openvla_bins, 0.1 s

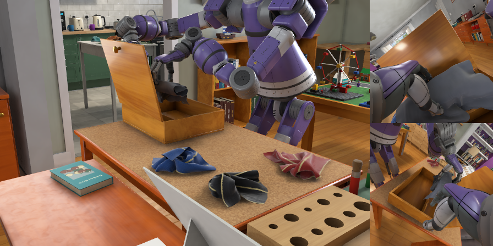R -183 -213 1591, 0 95 30, 57 25 -78, 28, tips 15 17 125, 15 76 126, 7 43 74, -10 40 66. L -99 -154 1404, -23 96 13, 79 10 60, 60, tips 17 2 124, 21 -73 125, 4 -72 126, -13 -70 122. Base. Camera 1239, -1 -95 -30

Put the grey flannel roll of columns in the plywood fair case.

128 128 128 128 128 128 74 128 128 128 128 128 128 128 128 128 128 128 128 122 130 125 125 126 132 120 128 128 128 128 128 128 128 128 128 128 128 128 128 128 128
